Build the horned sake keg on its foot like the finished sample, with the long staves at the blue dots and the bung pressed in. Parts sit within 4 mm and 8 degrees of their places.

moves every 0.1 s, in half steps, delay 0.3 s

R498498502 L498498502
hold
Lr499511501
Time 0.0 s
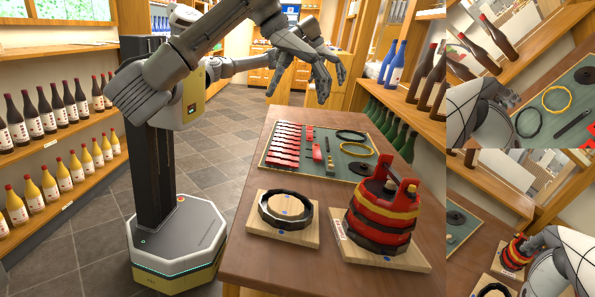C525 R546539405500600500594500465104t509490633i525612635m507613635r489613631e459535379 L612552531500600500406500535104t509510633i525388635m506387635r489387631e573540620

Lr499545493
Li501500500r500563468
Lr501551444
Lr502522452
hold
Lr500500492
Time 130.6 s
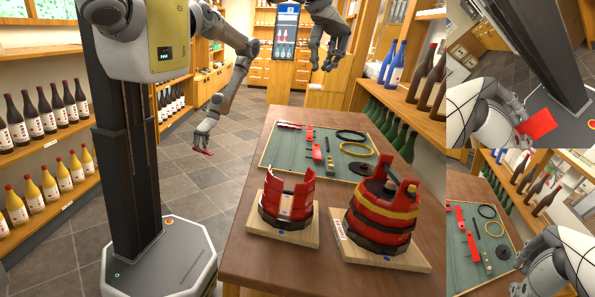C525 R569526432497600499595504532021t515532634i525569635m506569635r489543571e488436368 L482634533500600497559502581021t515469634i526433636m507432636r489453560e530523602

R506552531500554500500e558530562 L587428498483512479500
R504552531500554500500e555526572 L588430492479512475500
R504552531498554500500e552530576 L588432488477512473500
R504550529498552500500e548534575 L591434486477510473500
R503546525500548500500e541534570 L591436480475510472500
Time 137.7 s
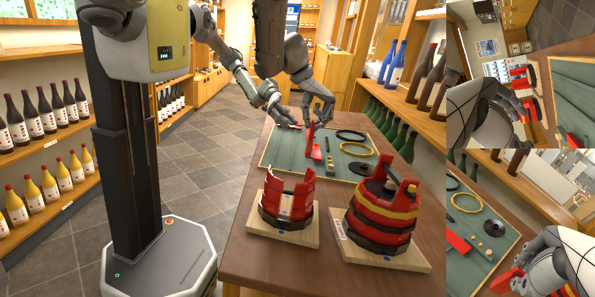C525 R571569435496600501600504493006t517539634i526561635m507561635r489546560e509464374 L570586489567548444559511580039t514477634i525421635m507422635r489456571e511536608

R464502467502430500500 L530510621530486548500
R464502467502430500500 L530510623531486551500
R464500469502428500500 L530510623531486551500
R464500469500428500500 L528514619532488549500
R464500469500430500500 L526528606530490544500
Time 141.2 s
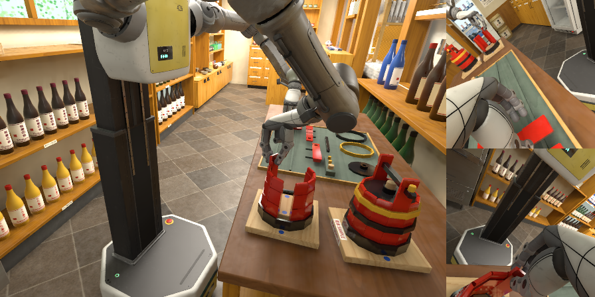C525 R537580397499600503431497572005t517539634i525561635m507560635r489546560e496479352 L583605555500600500529500596037t514476634i525423635m507423635r489457572e534500604

R498520498t501517494 L495512495
R498510498t501517494
Rt501517494
Rt501517494 Li500501500m500501500
Rt501517494 Lt501496500i500504500m500505500
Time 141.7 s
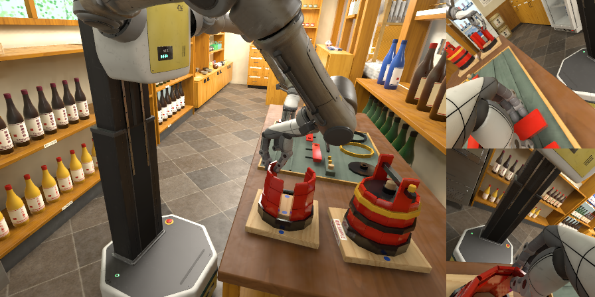C525 R537585397498600504431496572005t517539634i525561635m507560635r489546560e497484353 L582612554500600500529500596037t514476634i525423635m507423635r489457572e535504602

Rt501517494
Rt501517494 Li500504500m500505500
Rt501517494 Lt500497500i500504500m500505500
Rt501516494 Lt500502500i500505500m499500500
Rt501516494 Lt500498500i500501500m500501500r500500499
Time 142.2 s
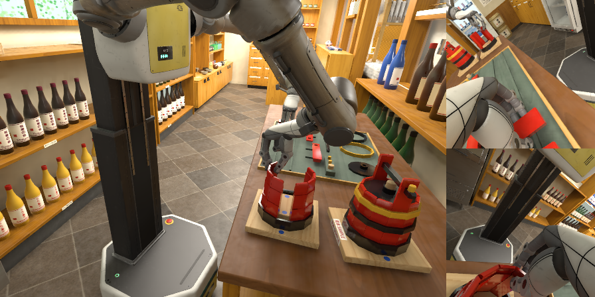C525 R537585397498600504431496572005t517539634i525561635m507560635r489546560e497484353 L582612554500600500529500596030t515473634i525426635m507427635r489457572e535504602

Rt501517494 Lt501490498i500502499m500504498r500500497
Rt501517494 Lt502482496i499505498m500507497r500500497
Rt501517494 Lt501483496i499507498m499508497r500500497
Rt501517494 Lt501484496i499508498m499509497r500500497
Rt501517494 Lt501484496r500500497
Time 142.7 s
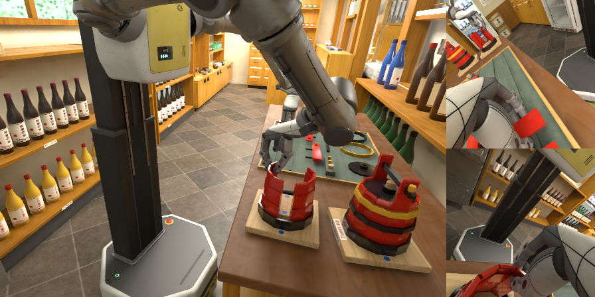C525 R537585397498600504431496572005t517539634i525561635m507560635r489546560e497484353 L582612554500600500529500596028t515473634i526428635m507429635r489456570e535504602

Rt501516494 Lt501484496r500500497
Rt501516494 Lt501484496r500499497
Rt501517494 Lt501484496r500499497
Rt501517495 Lt501484496r500499497
Rt501517495 Lt501484496r500499497
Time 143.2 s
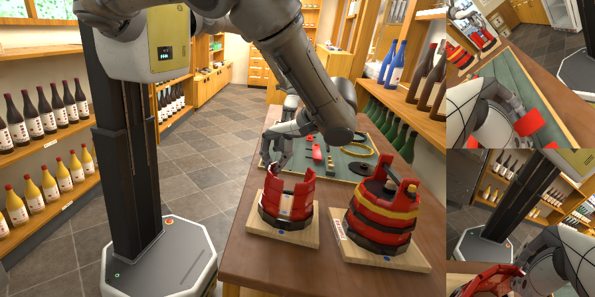C525 R537585397498600504431496572005t517539634i525561635m507560635r489546560e497484353 L582612554500600500529500596026t515472634i525429635m506430635r489456565e535504602

Rt501517494 Lt501484496
Rt501517494 Lt501484496r500499499
Rt501513496i499494498m499494498 L498494498t501484496r500499499
Rt500504499i500498499m500498499 L498478498t501484496
Rt500499500i500501500m501500500 L498460498t501484496
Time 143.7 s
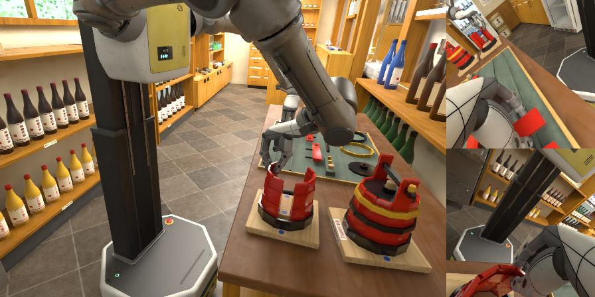C525 R537585397498600504431496572005t517539634i525561635m507560635r489546560e497484353 L582612554500600500529500596026t515472634i525429635m506430635r489455561e535504602

R496502499m500501500 L495438491499502496500t501484496
Rt500499500i500501500 L493424479495504493500t501484496
Ri500501500m500501500 L488428452488506484500t501484496
R496496499t500498500i500503500m500503500 L484444423481510475500t501484496
R498488500t499494499i500506500m500508499r500499503 L479466402476514469500t500484496
